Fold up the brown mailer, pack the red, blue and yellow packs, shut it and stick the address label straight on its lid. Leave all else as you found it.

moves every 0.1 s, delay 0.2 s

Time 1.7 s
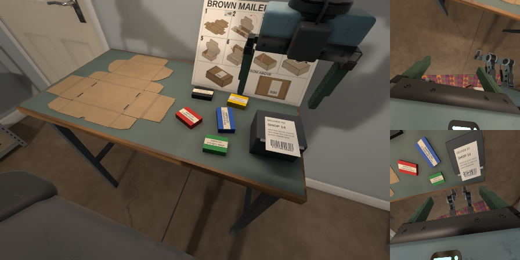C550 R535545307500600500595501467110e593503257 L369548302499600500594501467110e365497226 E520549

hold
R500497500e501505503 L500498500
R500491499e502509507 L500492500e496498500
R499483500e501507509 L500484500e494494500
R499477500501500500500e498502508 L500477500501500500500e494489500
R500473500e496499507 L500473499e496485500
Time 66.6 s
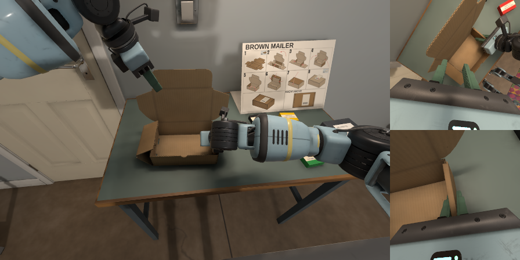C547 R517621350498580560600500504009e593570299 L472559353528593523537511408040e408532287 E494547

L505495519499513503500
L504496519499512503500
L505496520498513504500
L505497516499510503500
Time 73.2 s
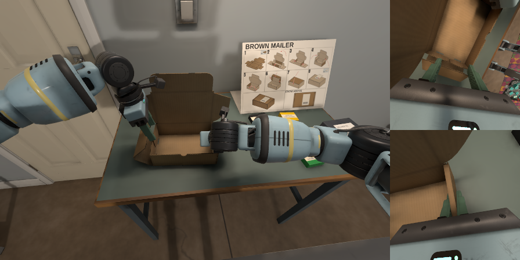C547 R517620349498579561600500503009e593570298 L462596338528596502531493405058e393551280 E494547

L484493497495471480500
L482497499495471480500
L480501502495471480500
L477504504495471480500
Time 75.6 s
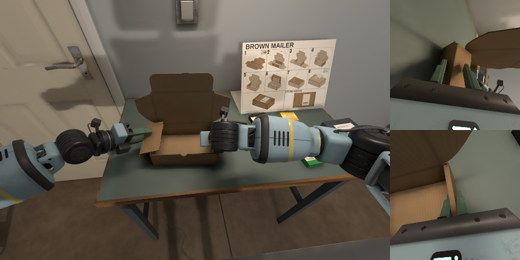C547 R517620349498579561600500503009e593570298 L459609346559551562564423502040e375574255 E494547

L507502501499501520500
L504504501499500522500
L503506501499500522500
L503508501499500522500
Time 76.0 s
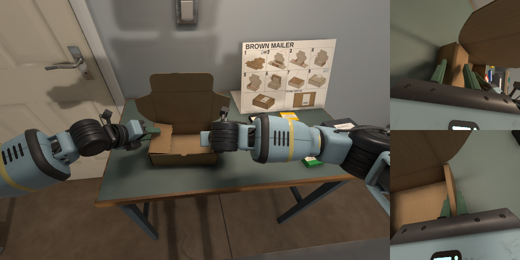C547 R517620349498579561600500503009e593570298 L463609346544565561582442502040e380573263 E494547

L503510501499500523500
L503514501499501523500e521493522
L503518501499501522500e523494521
L502521501499500522500
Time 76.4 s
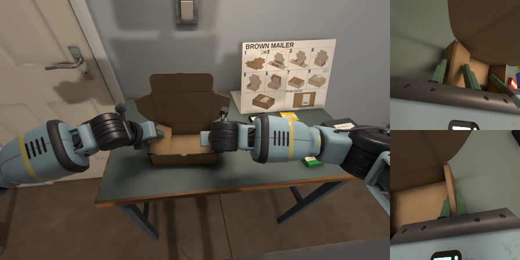C547 R517620349498579561600500503009e593570298 L464612346520577561596473503040e388570272 E494547

L501522500499500520490
L496515501499500512482
L492506501499500504464
L493503501
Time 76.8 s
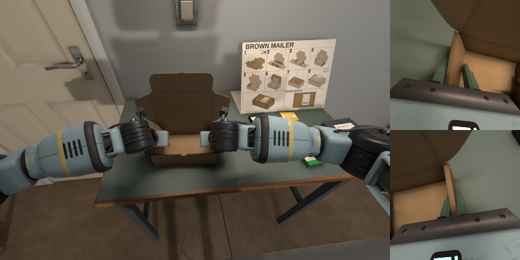C547 R517620349498579561600500503009e593570298 L462619346497580560600501504018e396570278 E494547

L496503501
L496503501
hold
hold
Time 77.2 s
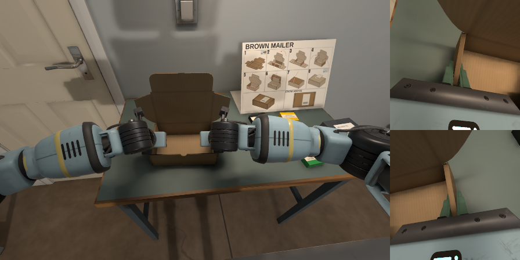C547 R517620349498579561600500503009e593570298 L461619346497580560600501503009e395570277 E494547

hold
hold
hold
L497508501499500499506
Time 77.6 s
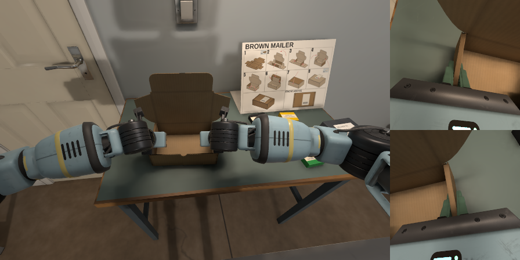C547 R517620349498579561600500503009e593570298 L461619346497580560600501503008e395570277 E494547

L498513501
L499519501
L499522500499500499506
L499519500
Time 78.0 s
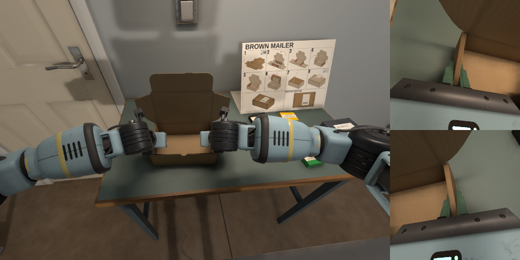C547 R517620349498579561600500503009e593570299 L461621346497580561600501503009e396571277 E494547

hold
L499515501
hold
L499515501501501500512
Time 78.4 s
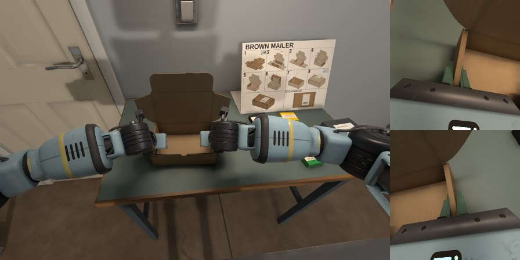C547 R517620349498579561600500503009e593570299 L461622346497581559600501504009e396571277 E494547

hold
hold
hold
L498510502
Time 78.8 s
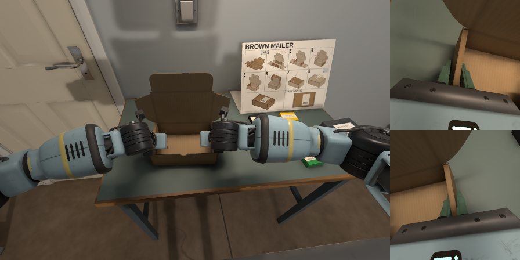C547 R517620349498579561600500503009e593570299 L461622346498581558600500503021e396571277 E494547

L498492501e495493499
L498471499e493484501
L499453499e492478502
L500451498501501500500e493476503
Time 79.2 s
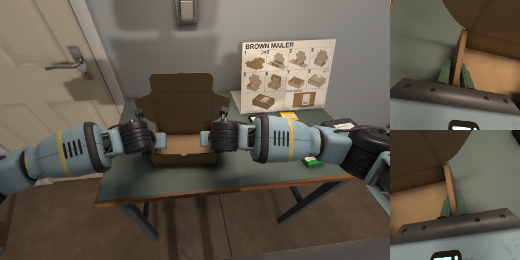C547 R517620349498579561600500503009e593570298 L461617345498581559600501503021e395568277 E494547

L502450499500505501500e494474504
L504453500499511502504e495473503
L506458502498520505500
L509463504497528507504
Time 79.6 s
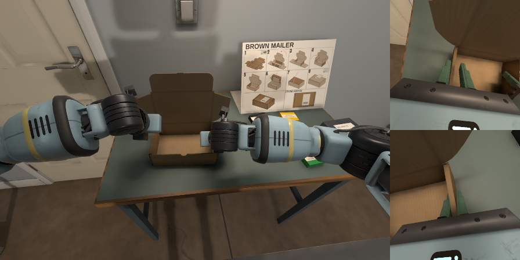C547 R517620349498579561600500503009e593570298 L462595344501581559600502495024e392557279 E494547

L510466504496531508500
L510465504496531508503
L510466503496532509500
L510466503496532509503
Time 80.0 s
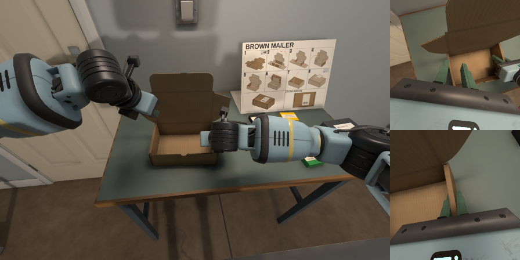C547 R517620349498579561600500503009e593570298 L466576345518585549584513447031e392546280 E494547

L510467504496532508500
L510468507496531508500
L510473514496531508500e526479512
L511477521497531508505e534479514
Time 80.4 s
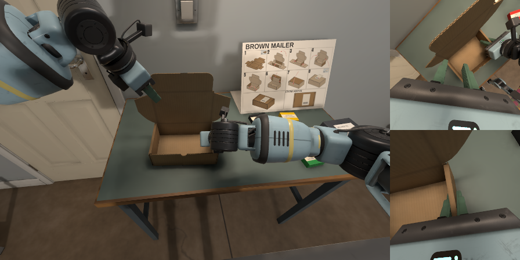C547 R517620349498579561600500503009e593570298 L470563346525590535554517417034e398537283 E494547

L510484526498527507500
L509490528498522506500
L508495527498519506500
L505496520499513504500
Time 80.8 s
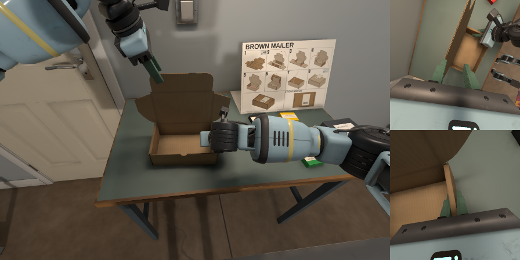C547 R517620349498579561600500503009e593570298 L474555356527594519515516402039e414530289 E494547

hold
hold
L499502502
L500502502500500500500
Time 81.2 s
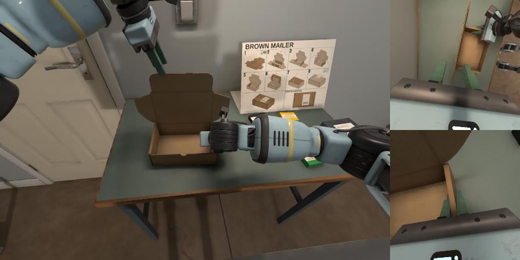C547 R517620349498579561600500503009e593570298 L475554360525595515503515401039e423528291 E494547

hold
L500505503
R500511500 L499515505
R500510500 L498525506501499500500
R500509500 L497530506
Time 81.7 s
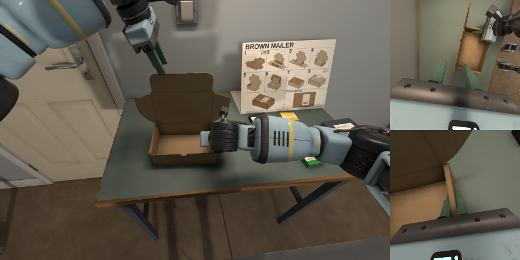C547 R517620349498579561600500503009e593570298 L475555361525595515502515401039e423529291 E494547

L497526506501500500460
L498514504500500500500
hold
L500501501
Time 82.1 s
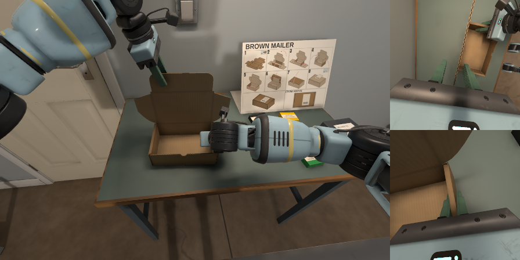C547 R517620349498579561600499503009e593570298 L474566363525595517503517401030e421535292 E494547

hold
R500509500499499500500 L500501502
L500501501503500500500
L500502498511500500500e475502494
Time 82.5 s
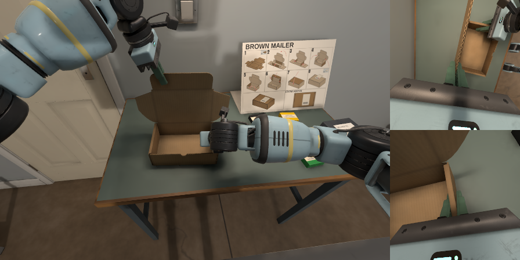C547 R517620349498579561600500503009e593570298 L474566363525595516503516401002e421535292 E494547

L500503495518499501500
L499504493523499501500
L499505494527500501500
L499506495529499501500
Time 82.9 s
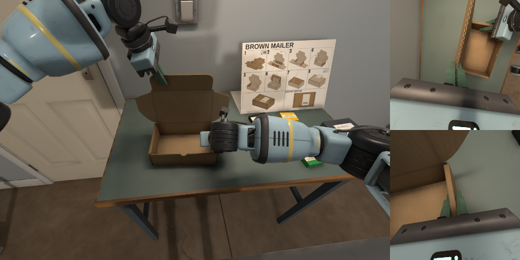C547 R517620349498579561600500503009e593570298 L474567361525591533503533406002e408537288 E494547

L499508496529499501500
L499508497530499501500
L499509498529500501500
L499509499528500501500
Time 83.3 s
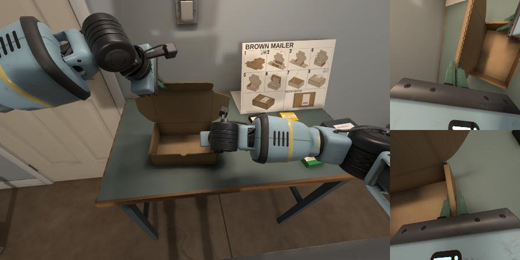C547 R517620349498579561600500504009e593570298 L474568357523569569502570429002e395544282 E494547

L499510500528500501500
L499510500528500500500
L498510500527499500500e497536491
L498509501526499500500
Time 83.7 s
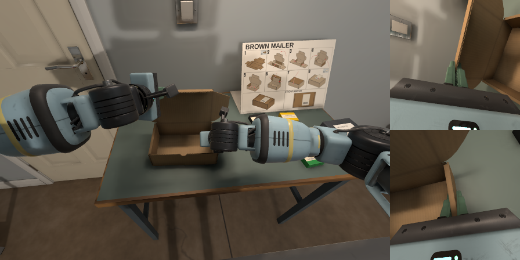C547 R517620349498579561600500504009e593570298 L475571356523532592501594467002e391558277 E494547

L498509502526499501500
L498509502525499501532
L498507502516499500500
hold
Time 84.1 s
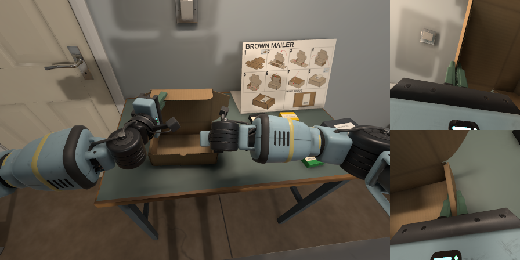C547 R517620349498579561600500504009e593570298 L475574355523493597499600507002e392573273 E494547

hold
hold
L499502501
L499501500500500500505
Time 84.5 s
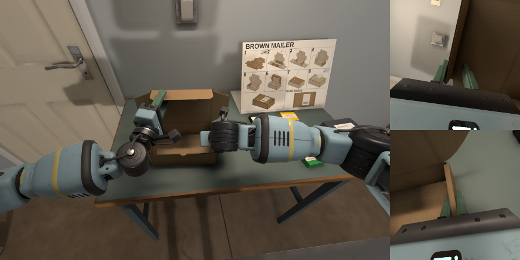C547 R517620349498579561600500504009e593570298 L475574355523484596499599516035e392575272 E494547

L499499491
L500496481500500500505e494498496
L500494476e493497495
R501509500499500500513 L501493478
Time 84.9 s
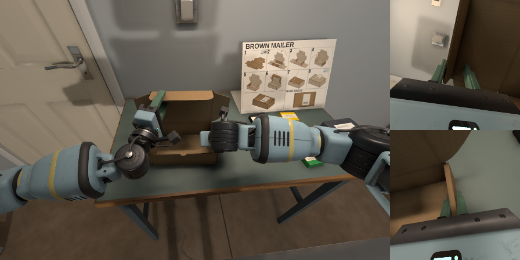C547 R517620349498579561600500504009e593570298 L475574350523484596499599517045e391575271 E494547

L501497487
hold
hold
hold
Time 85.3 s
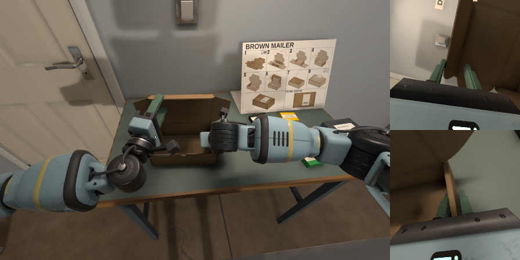C547 R517621348498580560600500504022e593570298 L475572344523484596499599517045e389575270 E494547

hold
hold
L500501500
L500501499
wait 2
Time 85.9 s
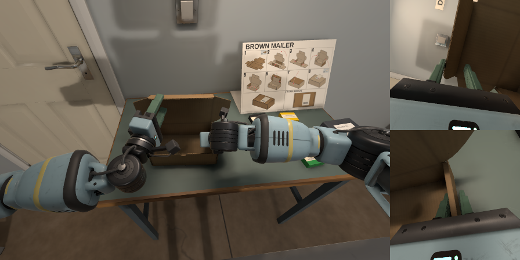C547 R517621348498580559600500504022e593570298 L475572344523484596499599517045e389575270 E494547

hold
R501484500e502490503 L486498498487499498500
R501463498e503480505 L472496495475499497500
R500451497e502475506 L467493492472499496500
R499453495 L470495491472499496500
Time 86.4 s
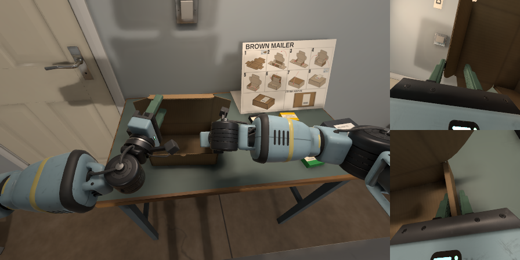C547 R517616348498580560600500504022e594566299 L471571343521496598501600504045e383569267 E494547

R509461493499501500513 L472497492472499497500
R528474488497504500500 L473498494472499497500e481461487
R544486484494507500525 L474500496471499496500
R554495486493510501500 L477502498470499496500
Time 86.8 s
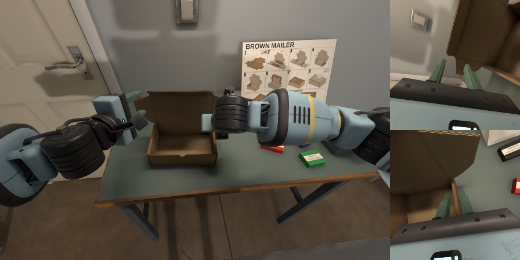C547 R520597345498581559600500503035e599558298 L457569339520535592507593463045e374553262 E494547

R559502490492511501528e542494474 L479505500470499496500
R562508496490512501500e541494471 L481507503469499495500
R564511503489514502531e535496471 L482508505467498495500
R565514508488515502500e531496472 L483509506466498495500
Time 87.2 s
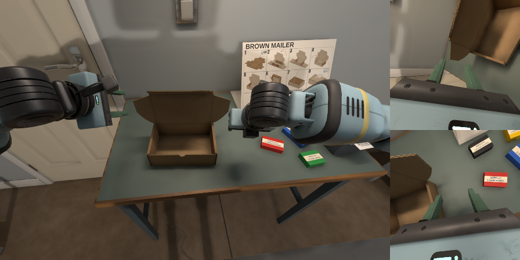C547 R544596340505587550599501488076e617555288 L447570339522569569513568428045e372543260 E494547

R562514509489514501500e523496477 L484509507467499495500
R540509506493509501500 L485508507468499496500
R515504502 L485507506470499496500
L490504504480499497500
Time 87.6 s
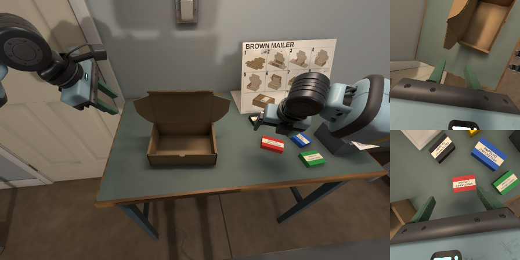C547 R571601343512594533595500468100e627554278 L439573342527592529519524405045e379539269 E494547

L495502502492499499500
hold
hold
L500500500500500500500
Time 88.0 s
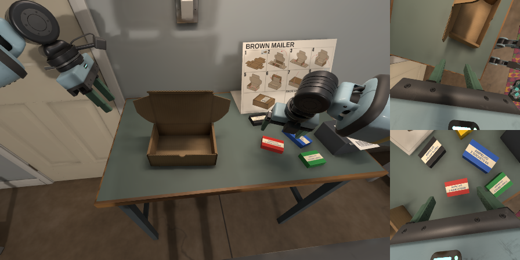C547 R572602343511594532594500467100e627554278 L436575343530595506520500402045e385539274 E494547

hold
R499500500
R499499499
hold
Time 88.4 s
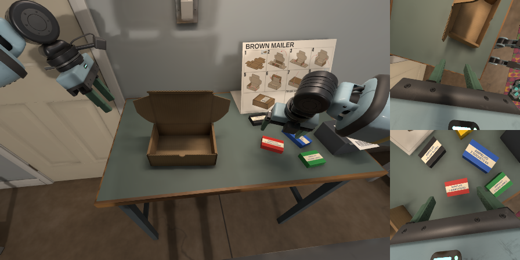C547 R572602343511594532594500467100e627554278 L436575343530595506520500402045e385539274 E494547

hold
hold
R504517505500501500500
R507533509500502500500
